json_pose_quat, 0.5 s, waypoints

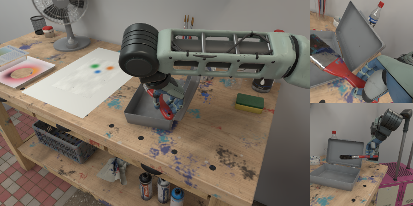R 592 521 155, 17 18 -97, 14 -98 -16, 22, tips 12 22 104, 18 56 105, 3 57 105, -11 57 102, -23 53 92. Camera 121 672 547, 76 -20 -62, -27 -96 -1
{"arm": {"position": [0.592, 0.521, 0.155], "rotation": [0.086, -0.990, -0.061, -0.093], "gripper": 0.022, "thumb": [0.012, 0.022, 0.104], "index": [0.018, 0.056, 0.105], "middle": [0.003, 0.057, 0.105], "ring": [-0.011, 0.057, 0.102], "little": [-0.023, 0.053, 0.092]}}

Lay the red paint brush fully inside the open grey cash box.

{"arm": {"position": [0.693, 0.523, 0.110], "rotation": [0.085, -0.989, 0.055, -0.109], "gripper": 0.006, "thumb": [0.011, 0.041, 0.098], "index": [0.017, 0.045, 0.102], "middle": [0.003, 0.051, 0.103], "ring": [-0.010, 0.053, 0.102]}}
